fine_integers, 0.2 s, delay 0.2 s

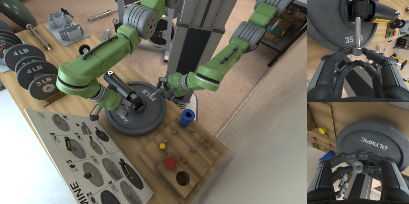R 488 -295 107, -19 44 -88, -37 -86 -36, 0, tips 18 -9 130, 18 4 130, -18 19 131, -18 -20 131. L 350 -154 120, -35 -51 -79, -52 -60 61, 19, tips 18 15 146, 18 -19 146, -18 -3 146, -18 6 146. Base. Camera 772 -169 653, -54 -3 -84, -16 98 7
48802,-29498,10744,-26542,4623,3711,0,1829,-886,13016,1842,419,12987,-1842,1902,13065,-1842,-2017,13071,34952,-15379,12026,23439,-8448,-2180,1874,1844,1542,14598,1842,-1932,14594,-1842,-309,14611,-1842,613,14614,0,0,0

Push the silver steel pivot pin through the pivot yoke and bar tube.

47473,-30857,8245,-26158,7251,5767,1,1828,-738,12973,1842,205,12849,-1842,1553,12932,-1842,-1702,12962,33426,-17616,10292,23394,-7463,-2416,390,1847,-1156,13131,1842,1969,12298,-1842,3490,11759,-1842,-3135,11868,-5,30,0
